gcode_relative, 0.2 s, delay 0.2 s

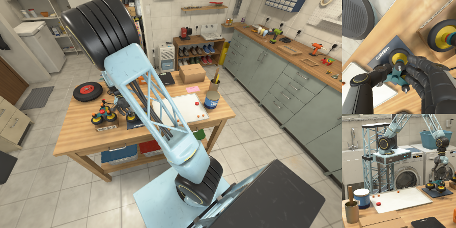R 686 56 1001, 5 -8 -100, 91 42 1, 36, tips 0 -31 176, 30 29 178, 0 29 178, -30 29 178. Camera 4 159 1710, 54 -36 -76, -56 -83 0

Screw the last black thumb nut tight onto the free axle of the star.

G91 G1 X0.6 Y-0.9 Z-5.7 A-0.5 B-0.5 C1.4 S35.9
